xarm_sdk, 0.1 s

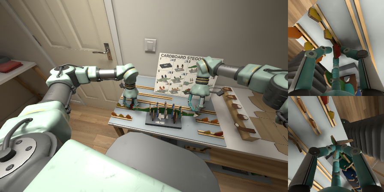R 490 -139 123, -51 -13 -85, -62 74 26, 1, tips 0 -10 145, 6 4 144, -8 4 145. L 432 241 60, -13 -2 -99, 98 14 -14, 24, tips 0 21 147, 17 -10 146, -17 -10 146. Base. Camera 101 29 585, 62 23 -75, 35 -94 0
right.set_servo_cartesian([489.6, -138.7, 122.7, 162.8, -27.4, -131.9])
right.set_gripper_position(8)
right.move_thumb(0.0, -9.7, 145.0)
right.move_index(6.5, 3.6, 144.4)
right.move_middle(-7.7, 4.2, 145.4)
left.set_servo_cartesian([431.8, 241.4, 59.9, -172.2, -0.1, 98.2])
left.set_gripper_position(146)
left.move_thumb(0.0, 20.6, 146.6)
left.move_index(17.4, -10.5, 146.4)
left.move_middle(-16.9, -9.8, 146.3)
base.move(0.0, 0.0, 0.0)

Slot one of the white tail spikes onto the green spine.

right.set_servo_cartesian([489.9, -138.4, 118.3, 162.8, -27.4, -132.0])
right.set_gripper_position(11)
right.move_thumb(-2.0, 6.3, 135.0)
right.move_index(3.3, 2.5, 143.3)
right.move_middle(8.3, -13.7, 130.4)
left.set_servo_cartesian([431.6, 241.2, 60.1, -172.2, -0.1, 98.2])
left.set_gripper_position(147)
left.move_index(17.6, -10.4, 146.4)
left.move_middle(-16.4, -9.6, 146.3)
